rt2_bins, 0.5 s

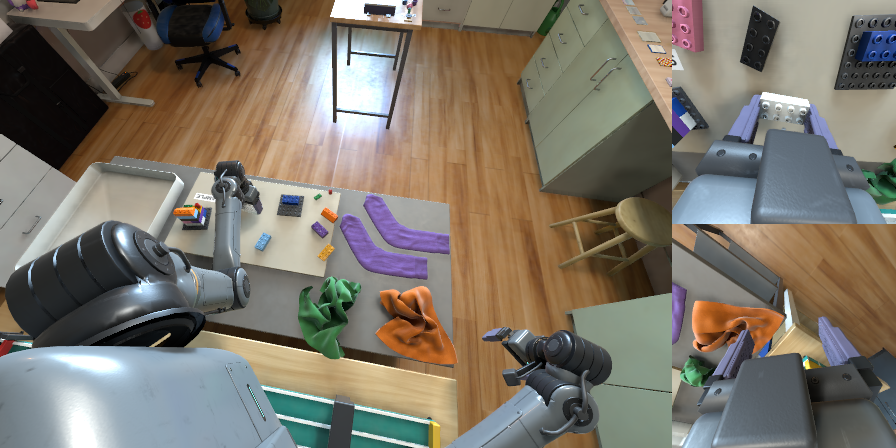R 530 -210 194, 0 0 -100, 0 -100 0, 94. L 226 628 74, 0 1 -100, 59 -80 -1, 62. Base. Head 53 64. Camera 197 50 910, 26 35 -90, 80 -60 0

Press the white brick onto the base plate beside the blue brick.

0 128 128 128 128 128 128 0 210 87 122 128 128 165 113 128 128 128 128 128
